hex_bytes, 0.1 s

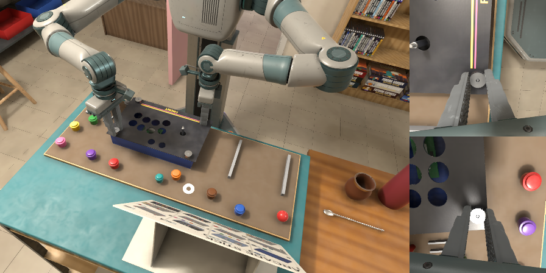R -249 740 621, 0 100 0, -52 0 -86, 22. L 58 741 695, 0 100 0, 15 0 99, 23. Base. Camera 825, 6 77 63, 100 -8 0

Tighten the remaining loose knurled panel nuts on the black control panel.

800800800800800800E5C800800800800800800E16800800800
